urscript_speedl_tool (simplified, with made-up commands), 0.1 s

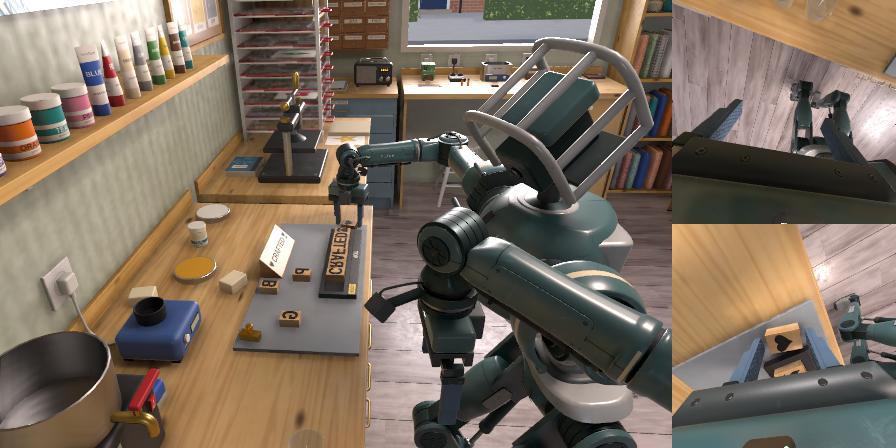R 23 682 1278, 1 100 0, 95 -1 -32, 58. L 123 478 456, 0 100 0, 0 0 100, 110. Base. Camera 721, -1 48 88, 100 2 0

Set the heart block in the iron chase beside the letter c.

right: speedl(in_tool([0.000, 0.000, 0.000, 0.00, 0.00, 0.00]), a=5)
right: rq_move(179)
left: speedl(in_tool([0.000, 0.000, 0.000, 0.00, 0.00, 0.00]), a=5)
left: rq_move(0)
set_base([0.000, 0.000, 0.00])
